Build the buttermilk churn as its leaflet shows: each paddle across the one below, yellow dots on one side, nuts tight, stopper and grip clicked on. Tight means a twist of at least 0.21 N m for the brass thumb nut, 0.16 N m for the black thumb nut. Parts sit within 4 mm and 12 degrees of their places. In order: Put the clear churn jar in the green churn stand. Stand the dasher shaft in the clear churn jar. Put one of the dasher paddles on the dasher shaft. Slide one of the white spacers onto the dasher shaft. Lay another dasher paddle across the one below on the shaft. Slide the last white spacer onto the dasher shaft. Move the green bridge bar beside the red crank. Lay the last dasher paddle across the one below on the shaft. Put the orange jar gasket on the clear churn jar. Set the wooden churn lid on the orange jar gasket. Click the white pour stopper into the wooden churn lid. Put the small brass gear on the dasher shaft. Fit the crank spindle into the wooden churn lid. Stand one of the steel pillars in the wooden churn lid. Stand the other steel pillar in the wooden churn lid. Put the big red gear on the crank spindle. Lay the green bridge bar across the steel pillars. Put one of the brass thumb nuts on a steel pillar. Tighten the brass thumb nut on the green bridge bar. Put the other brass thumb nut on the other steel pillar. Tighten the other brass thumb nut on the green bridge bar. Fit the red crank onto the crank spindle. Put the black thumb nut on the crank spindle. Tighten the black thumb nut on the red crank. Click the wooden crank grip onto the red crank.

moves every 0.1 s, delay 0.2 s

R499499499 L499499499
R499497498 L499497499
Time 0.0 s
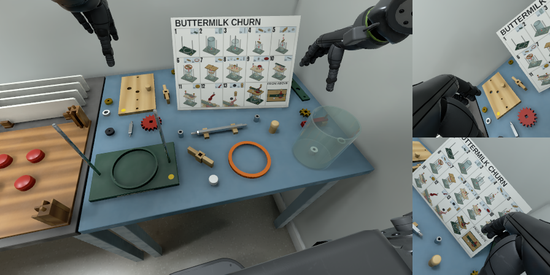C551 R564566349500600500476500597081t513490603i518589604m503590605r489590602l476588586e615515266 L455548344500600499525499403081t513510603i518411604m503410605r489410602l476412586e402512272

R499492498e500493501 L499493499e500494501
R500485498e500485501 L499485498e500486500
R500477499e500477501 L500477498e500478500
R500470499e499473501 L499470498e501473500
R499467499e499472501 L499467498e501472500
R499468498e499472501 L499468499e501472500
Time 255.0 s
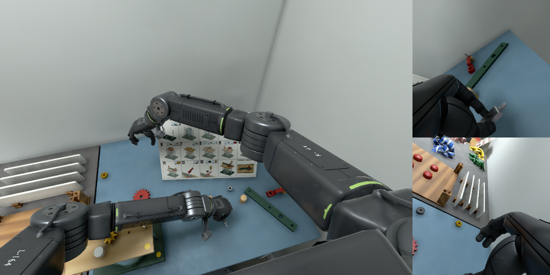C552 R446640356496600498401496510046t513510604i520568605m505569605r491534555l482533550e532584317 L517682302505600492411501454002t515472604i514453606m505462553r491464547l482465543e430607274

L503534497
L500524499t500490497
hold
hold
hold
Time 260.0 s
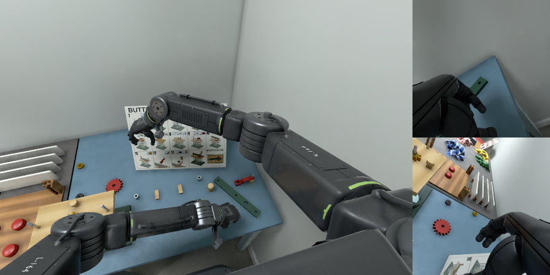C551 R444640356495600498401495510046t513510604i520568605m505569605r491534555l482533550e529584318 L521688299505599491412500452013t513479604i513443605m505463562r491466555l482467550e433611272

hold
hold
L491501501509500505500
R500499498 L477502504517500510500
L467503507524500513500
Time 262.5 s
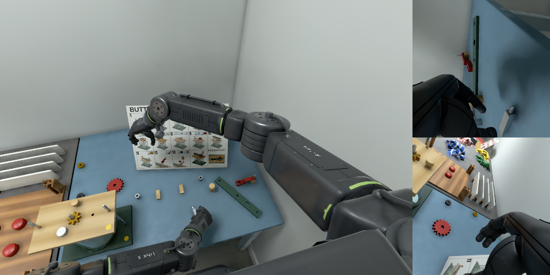C551 R446640356496600498401496510046t513510604i520568605m505569605r491534555l482533550e532584317 L493693308468574559412500452013t513479604i513443605m505463562r491466555l482467550e426621250

L500516498499500500500t500498500i500503500
L500511499t500495500i500505500
hold
Lt500496500i500505500
Lt500496500i500505500
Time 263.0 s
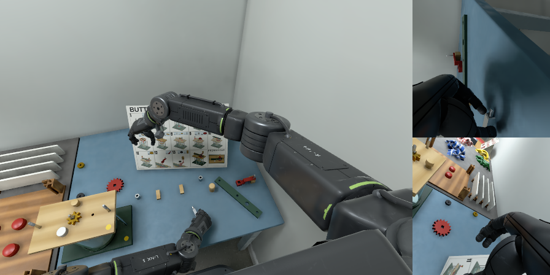C551 R446640356496600498401496510046t513510604i520568605m505569605r491534555l482533550e532584317 L492700307467574558412500452009t513476604i513446605m505463562r491466555l482467550e430622248

Lt500496500i501505500
Lt500496500i501505500
Lt500499500i500501500
Lt500496499i500506498m500500499
Lt501491497i502510496m500500497r500500498l501500498
Lt501490497i502511496
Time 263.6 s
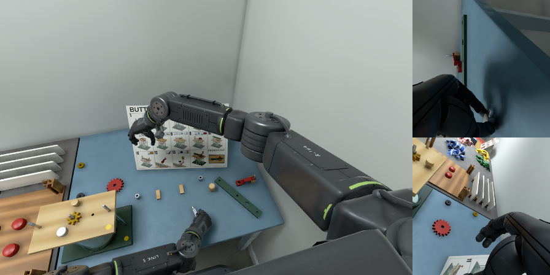C551 R446640356496600498401496510046t513510604i520568605m505569605r491534555l482533550e532584317 L493700307468574558412500452003t513472605i513451606m505463562r491466555l482467550e430622248

Lt501489496i502511496m500500497r500500498
Lm500500497r500500498l501500498
L500495499r500500498
L500488499m500500497r500500498l500500498
L500480499
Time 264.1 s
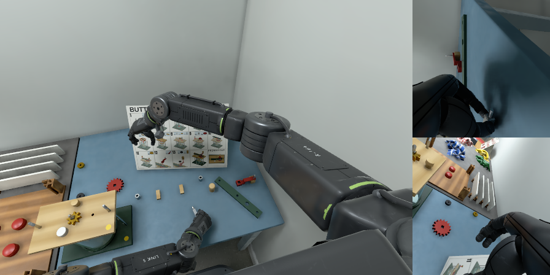C551 R446640356496600498401496510046t513510604i520568605m505569605r491534555l482533550e532584317 L492700307467574558412500452001t513471604i514452605m506463558r491466552l483467547e430622248

L500475499m500500498r500500498l500500498
L500480499m500500498r500500498
hold
Lm500500498r500499498l500499498
hold
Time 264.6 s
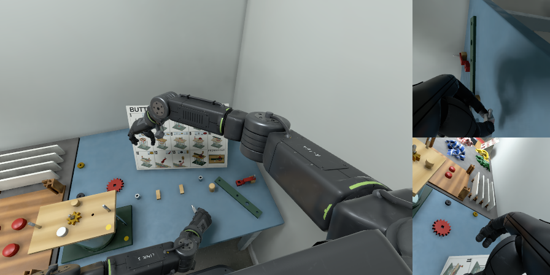C551 R446640356496600498401496510046t513510604i520568605m505569605r491534555l482533550e532584317 L493693307468575558412500452001t513471604i514452605m506463555r492466550l482467545e425621249

hold
L490478504503492493500e486496498
L480457509505485487500m500499499r500499499l500499499e474493493
L471440514507479482500e466490488
L468435515508477480500e468490485
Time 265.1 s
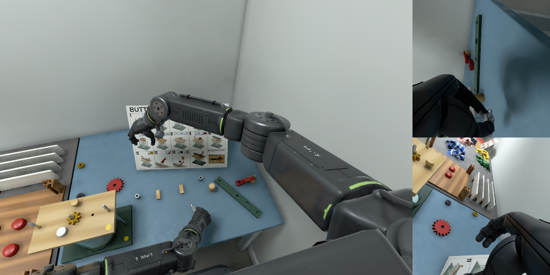C552 R446640356496600498401496510046t513510604i520568605m505569605r491534555l482533550e532584317 L490687308468575558416506446001t513471604i514452605m506463553r492465548l482466543e421620248

L468434515509476480500e472490484
L468434514509476480500e476491485
L468434515509476481500e480492487
L468435515509476480500e483493489
L466437513509476480500e485494490
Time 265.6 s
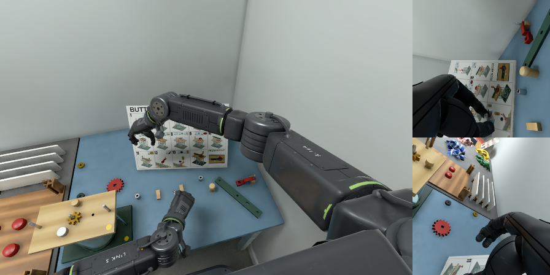C551 R446640356496600498401496510046t513510604i520568605m505569605r491534555l482533550e533584317 L478663314471578556440531426001t513471604i514452605m506462552r492465547l482465543e412617243

L464441511509475479500e488495489
L465452508509475480500e497502481
L467464505509475480500e508510472
L469476502509474479500e521518462
L469484500509473478500e532523457
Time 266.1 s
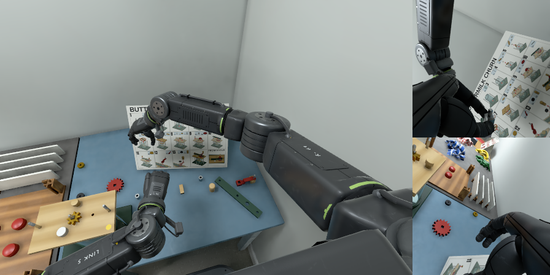C552 R446640356496600498401496510046t513510604i520568605m505569605r491534555l482533550e533584317 L463638320476580555485553417001t513471604i514452605m506462552r492465547l482465542e406615235

L469490497509472478500e538522457
L467495495509472478500e542520460
L467497494510472478500t502489497r500499500e545517463
L466499492510472478500e545514468
L466500490509472478500e541510474
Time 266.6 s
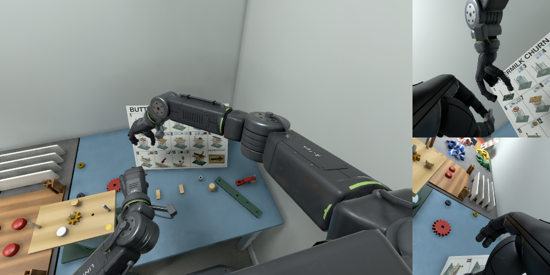C551 R446640356496600498401496510046t513510604i520568605m505569605r491534555l482533550e532584317 L450633319481581556535559427001t513471604i514452605m506462552r492464547l482465542e420623218

L466500487509472478500e544508476
L467500484509472477500e542505480
L467500482509471477500
R501499499 L468501479509471477500
L468501478509471477500
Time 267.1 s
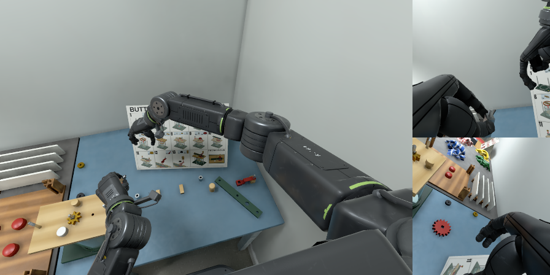C551 R446640356496600498401496510046t513510604i520568605m505569605r491534555l482533550e532584317 L436633315485579559577547457001t513471604i514452605m506462552r492464547l482465542e436626208

L469501475509472477500
L469500474509472477500e524500493
L470500472509472477500e523499495
L470501472509472478500e522499498
L472504474508474479500
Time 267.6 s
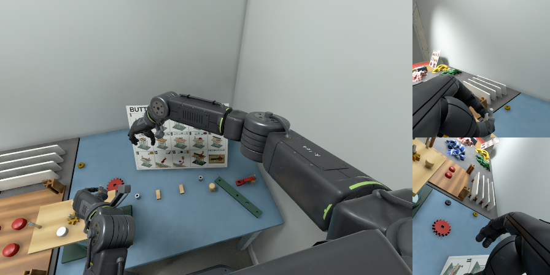C551 R446640356496600498401496510046t513510604i520568605m505569605r491534555l482533550e532584317 L422633305487576563598520497001t513471604i514452605m506462552r492464547l482465542e447626203

L476510477507477481500
L484519484504484487500
L492525491
L498520496
L500511498
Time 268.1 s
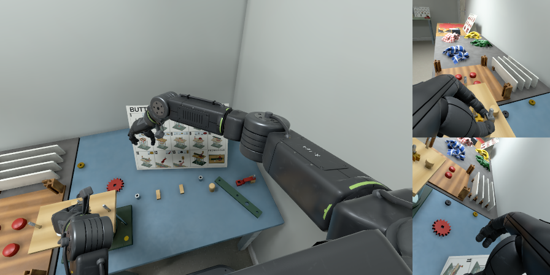C551 R446640356496600498401496510046t513510604i520568605m505569605r491534555l482533550e532584317 L413639297486574566597496526001t513471604i514452605m506462552r492464547l482465542e454625202

hold
hold
hold
L499503498503500501500
L498506497506501502500
L498508497507502502500
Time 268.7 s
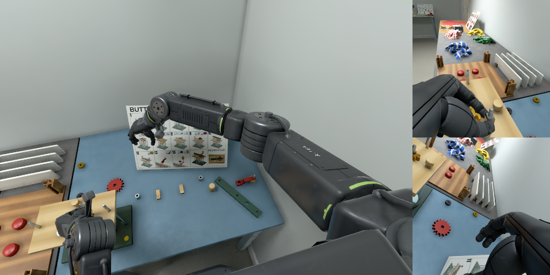C551 R446640356496600498401496510046t513510604i520568605m505569605r491534555l482533550e532584317 L413642297485574566596496526001t513471604i514452605m506462552r492464547l482465542e454625201

L499506498
L500504498503501501500
L501502499
hold
hold
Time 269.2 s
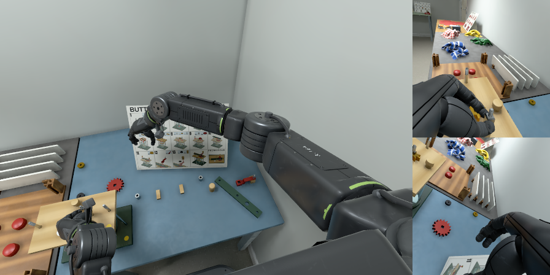C551 R446640356496600498401496510046t513510604i520568605m505569605r491534555l482533550e532584317 L412644297485569571597496524001t513471604i514452605m506462552r492464547l482465542e454624198

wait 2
L501501499
L501502499e496501501
L501505499e492501500
L501505499e489500499
L500504499e492500500
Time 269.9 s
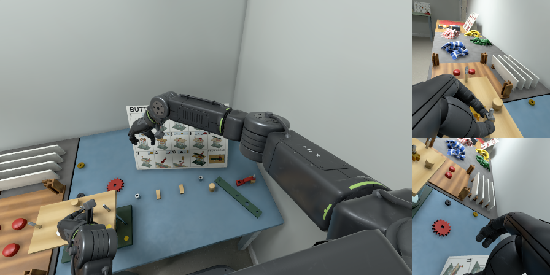C551 R446640356496600498401496510046t513510604i520568605m505569605r491534555l482533550e532584317 L412645297485569571597496524001t513471604i514452605m506462552r492464547l482465542e454624197

L500503499e495500501
hold
hold
L501498500
L501494499
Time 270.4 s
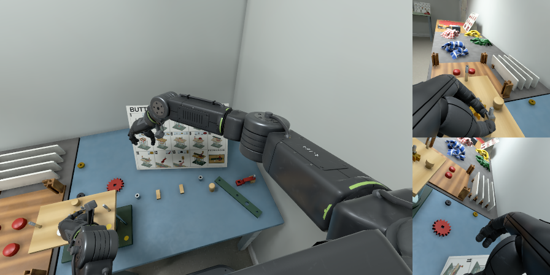C551 R446640356496600498401496510046t513510604i520568605m505569605r491534555l482533550e532584318 L412646297485568571597496524001t515471604i514452605m506462552r492464547l482465542e451624197

L501493499
hold
hold
hold
hold
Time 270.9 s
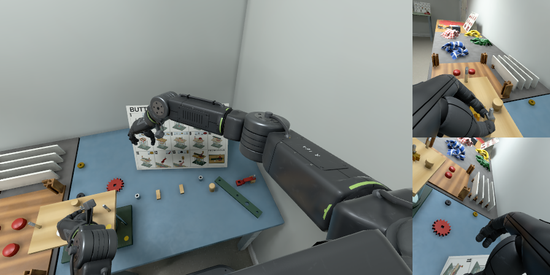C551 R446640356496600498401496510046t513510604i520568605m505569605r491534555l482533550e532584317 L412644297485569571597496524001t514471604i514452605m506462552r492464547l482465542e451624197

hold
L500501500
L500502500
L500503499
L500503499
L501504499
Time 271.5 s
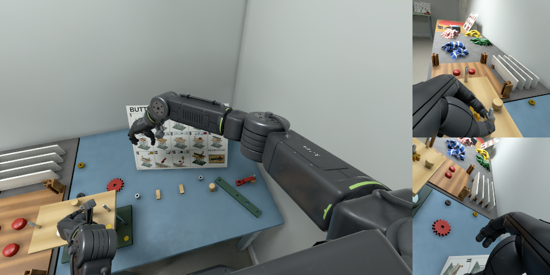C551 R446640356496600498401496510046t513510604i520568605m505569605r491534555l482533550e532584317 L412645297485569571597496524001t514471604i514452605m506462552r492464547l482465542e451624197

L501505499
L501505499
hold
Lt498489496
hold
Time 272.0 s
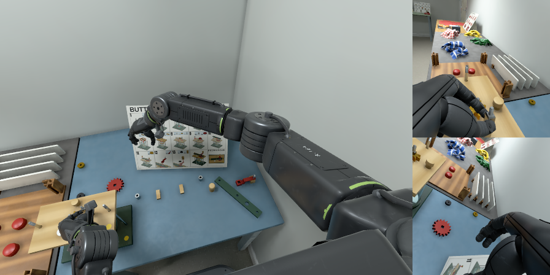C551 R446640356496600498401496510046t513510604i520568605m505569605r491534555l482533550e532584318 L412646297485568571597496524001t515471604i514452605m506462552r492464547l482465542e451624197

hold
L501498500
L501494499
L501493499
hold
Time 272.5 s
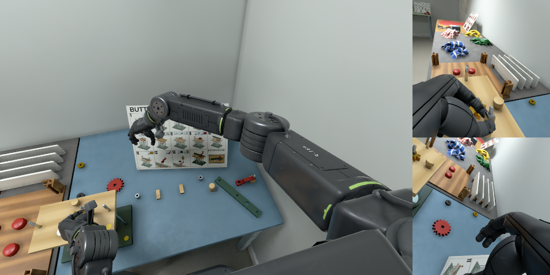C551 R446640356496600498401496510046t513510604i520568605m505569605r491534555l482533550e532584317 L412646297485569571597496524001t513471604i514452605m506462552r492464547l482465542e451624197

hold
hold
hold
hold
L501500500502494497500t502490497
L501501501503489494500e512504514
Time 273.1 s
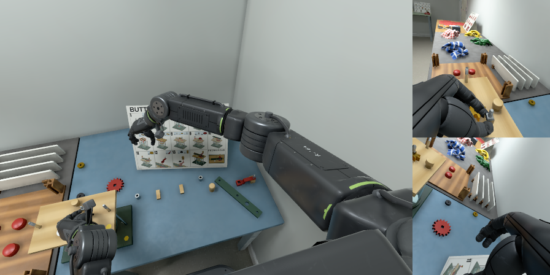C551 R446640356496600498401496510046t513510604i520568605m505569605r491534555l482533550e532584317 L412644297485569571597496524001t512470604i514452606m506462552r492464547l482465542e452624197

L501502501503490494500
L501503500
L501505499
L501506499500499500500
L501505499
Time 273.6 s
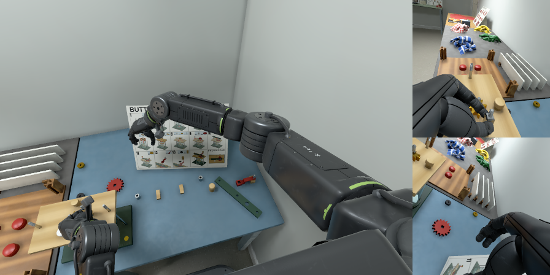C551 R446640356496600498401496510046t513510604i520568605m505569605r491534555l482533550e532584317 L412645297482568571594489534001t512471604i514452605m506462552r492464547l482465542e455625200

hold
hold
hold
L500498500
L500494499
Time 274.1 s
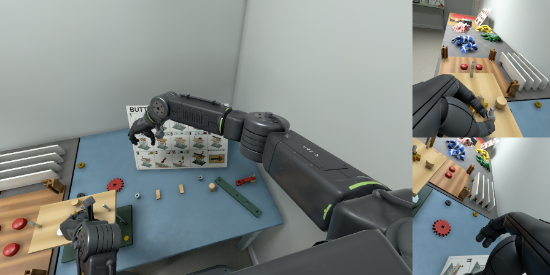C551 R446640356496600498401496510046t513510604i520568605m505569605r491534555l482533550e532584318 L412646297481567571593490534001t514471604i514452605m506462552r492464547l482465542e455625200

L501493499
hold
L501497499
hold
hold
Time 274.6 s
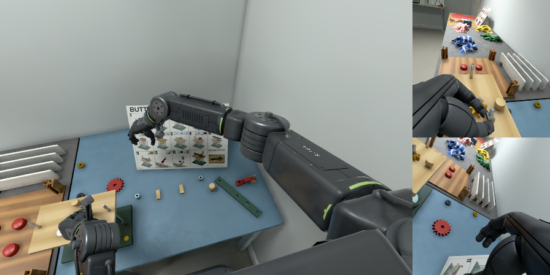C551 R446640356496600498401496510046t513510604i520568605m505569605r491534555l482533550e532584317 L412645297481568571593490534001t513471604i514452605m506462552r492464547l482465542e456625200

L501500499
L501502499
L501503499
L501503499
L501504499
L501505499t502489497
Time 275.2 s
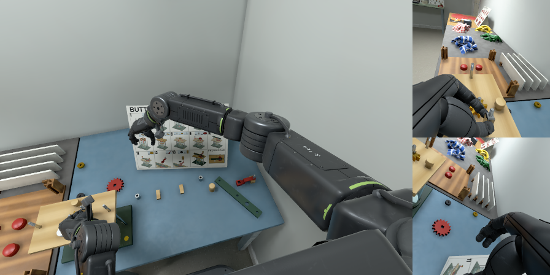C551 R446640356496600498401496510046t513510604i520568605m505569605r491534555l482533550e532584317 L412645297481568571593490534001t513471604i514452605m506462552r492464547l482465542e456625200

L501505499
hold
hold
hold
L501498500
